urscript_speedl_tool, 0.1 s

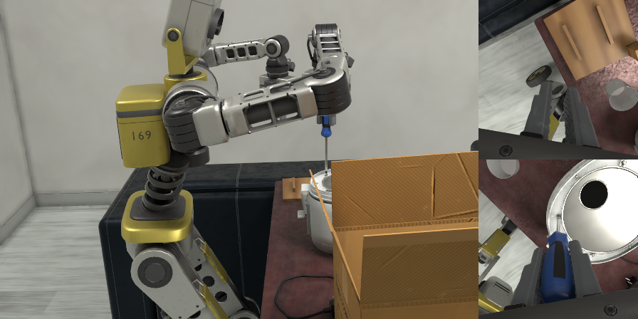R 186 495 1669, -2 100 2, 84 3 -55, 24. L 83 574 2013, -1 100 0, 72 0 -70, 15. Base. Camera 817, -2 33 94, 100 7 0

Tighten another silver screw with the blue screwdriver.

speedl(in_tool([0.000, -0.001, -0.030, 0.00, 0.00, 0.00]), a=5) # right
rq_move(255) # right
speedl(in_tool([0.000, 0.000, 0.000, 0.00, 0.00, 0.00]), a=5) # left
rq_move(221) # left
set_base([0.000, 0.000, 0.00])
